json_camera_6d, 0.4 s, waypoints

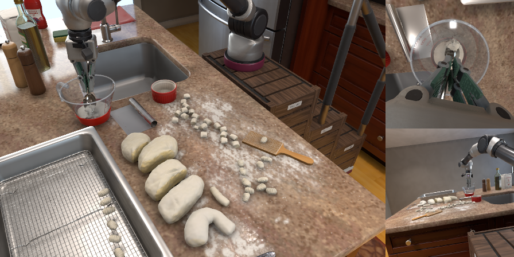R -323 -138 1010, -4 81 58, -98 6 -17, 6. Camera 1570, -1 -77 -64
{"arm": {"position": [-0.323, -0.138, 1.010], "rotation": [0.172, 0.577, -0.798, -0.984, 0.064, -0.166], "gripper": 0.006}}

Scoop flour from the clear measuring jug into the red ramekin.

{"arm": {"position": [-0.330, -0.162, 1.010], "rotation": [0.184, 0.329, -0.926, -0.982, 0.108, -0.157], "gripper": 0.000}}
